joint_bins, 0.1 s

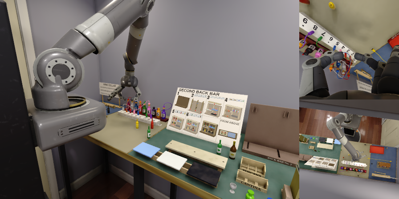R joints 16 45 54 106 -56 52 -92, 548 266 1017, 3 15 -99, -72 69 8, 28, tips 0 -27 158, 30 124 157, 0 24 160, -30 125 157. Torso joints 860. Base. Camera -106 -501 1275, 73 64 -25, 66 -75 1

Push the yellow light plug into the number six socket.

121 132 127 122 126 140 114 48 128 128 128 128 128 128 128 128 128 128 128 128 128 128 128 128
